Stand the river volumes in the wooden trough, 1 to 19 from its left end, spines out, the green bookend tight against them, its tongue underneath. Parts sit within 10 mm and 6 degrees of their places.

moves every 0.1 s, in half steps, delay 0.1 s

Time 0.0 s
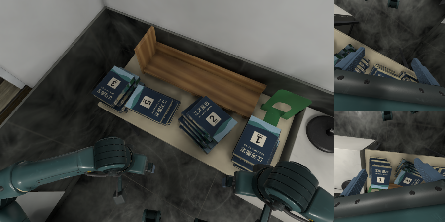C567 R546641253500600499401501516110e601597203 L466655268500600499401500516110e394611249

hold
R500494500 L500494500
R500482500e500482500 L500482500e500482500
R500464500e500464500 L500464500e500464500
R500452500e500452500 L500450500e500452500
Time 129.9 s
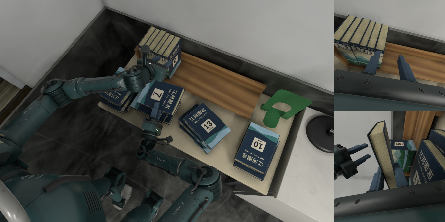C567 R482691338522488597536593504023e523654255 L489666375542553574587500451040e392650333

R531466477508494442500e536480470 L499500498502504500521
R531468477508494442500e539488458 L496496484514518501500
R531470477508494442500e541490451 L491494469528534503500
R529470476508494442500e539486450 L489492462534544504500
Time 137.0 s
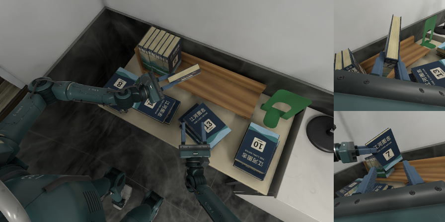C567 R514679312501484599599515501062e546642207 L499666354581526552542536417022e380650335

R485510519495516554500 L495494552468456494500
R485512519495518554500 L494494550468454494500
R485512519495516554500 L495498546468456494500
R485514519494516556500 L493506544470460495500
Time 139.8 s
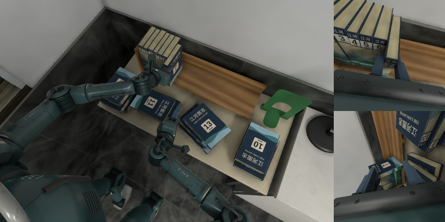C567 R501689326534537586486593466062e537658229 L492685381543552574586500450022e394655330

hold
hold
hold
L491498479
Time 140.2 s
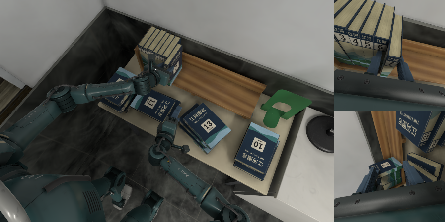C567 R501690326534537586486593466062e537658229 L492686382543553574587499450034e394656330

L473494444
L476498430
L503508447
L532514489
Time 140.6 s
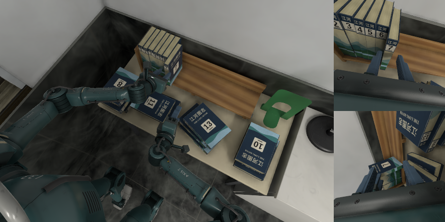C567 R501689326534537586486593466062e537658229 L488685372543552574587499450034e389658330

L543510536
L535502556
L525500550
L514498528
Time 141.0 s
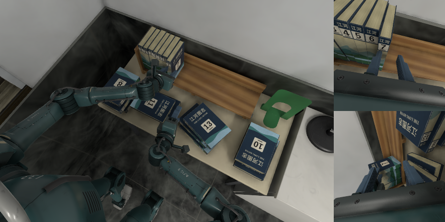C567 R501689326534537586486593466062e537658229 L495687378542553574587499451034e397657328

L505498512
hold
hold
L485484469
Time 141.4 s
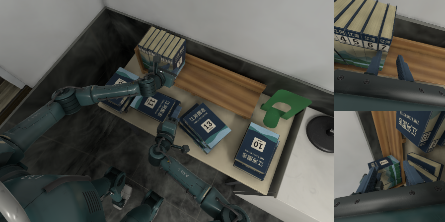C567 R501689326534537586486593466062e537658229 L497687380542553574587499451034e399656328

L471468437
L460458420
L463462425
L475478452
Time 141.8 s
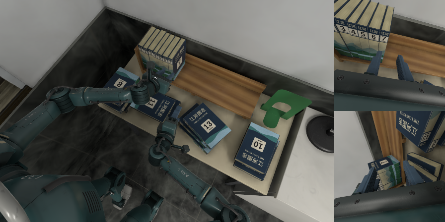C567 R501689326534537586486593466062e537658229 L490679366543552574587499450034e392657330

L490492481
hold
hold
hold
hold
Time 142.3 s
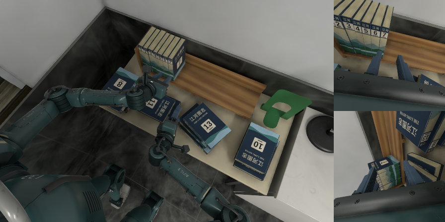C567 R501689326534537586486593466062e537658229 L489678364542553574587499450034e391657330

B500504500
B500511500
B501519500
B501525500
B501530500
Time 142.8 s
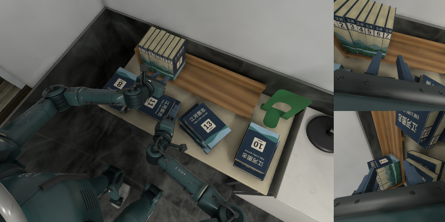C567 R497689329534537586486593466062e531658232 L484678367542553574587499450034e385657334

B501533500
B501534500
B501533500
B501529500
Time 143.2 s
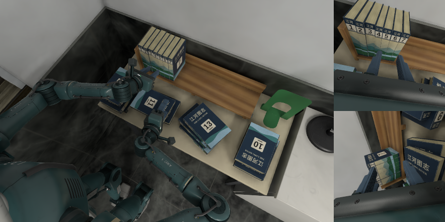C567 R486689335534537586486593466062e522658238 L474678373542553574587499450034e376657339

B501523500
B500516500
hold
hold
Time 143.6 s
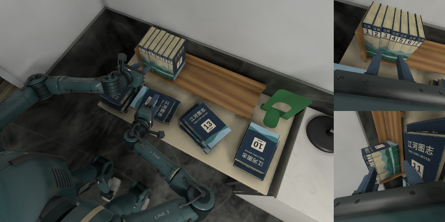C567 R477689341534537586486593466062e514658243 L465678378543553574587499450034e367657345

hold
hold
hold
hold
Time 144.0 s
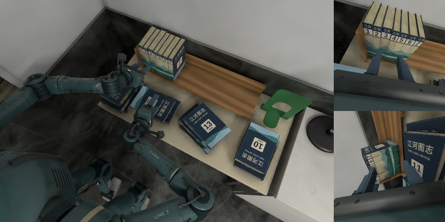C567 R477690341534537586486593466062e514658243 L465678378542553574587499450034e367657345

hold
R463502515500496500500 L484476531
R424504532498492500500 L468452562
R401506541496490501500 L459438580
